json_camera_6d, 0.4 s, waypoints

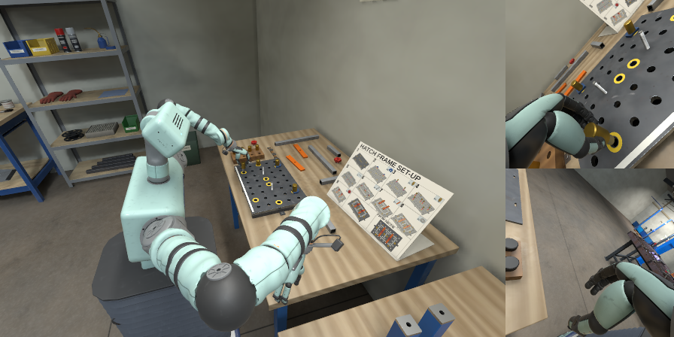R 94 305 610, 5 84 54, -64 44 -63, 45, tips 12 10 104, 18 68 105, 3 68 106. L -53 -24 1342, 6 84 54, -96 19 -19, 17, tips 13 -25 104, 18 -55 105, 3 -55 105. Base. Camera 762, -5 -84 -54
{"right": {"position": [0.094, 0.305, 0.610], "rotation": [0.764, 0.316, -0.563, -0.644, 0.442, -0.625], "gripper": 0.045, "thumb": [0.012, 0.010, 0.104], "index": [0.018, 0.068, 0.105], "middle": [0.003, 0.068, 0.106]}, "left": {"position": [-0.053, -0.024, 1.342], "rotation": [0.260, 0.511, -0.819, -0.964, 0.186, -0.190], "gripper": 0.017, "thumb": [0.013, -0.025, 0.104], "index": [0.018, -0.055, 0.105], "middle": [0.003, -0.055, 0.105]}, "base": [0.000, 0.000, 0.000]}

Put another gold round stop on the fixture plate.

{"right": {"position": [0.093, 0.304, 0.610], "rotation": [0.763, 0.315, -0.564, -0.644, 0.445, -0.623], "gripper": 0.046, "thumb": [0.012, 0.010, 0.104], "index": [0.018, 0.069, 0.105], "middle": [0.003, 0.070, 0.106]}, "left": {"position": [-0.054, -0.019, 1.344], "rotation": [0.262, 0.516, -0.816, -0.964, 0.186, -0.191], "gripper": 0.003, "thumb": [0.014, -0.037, 0.101], "index": [0.018, -0.048, 0.103], "middle": [0.003, -0.050, 0.103]}, "base": [0.000, 0.000, -0.001]}
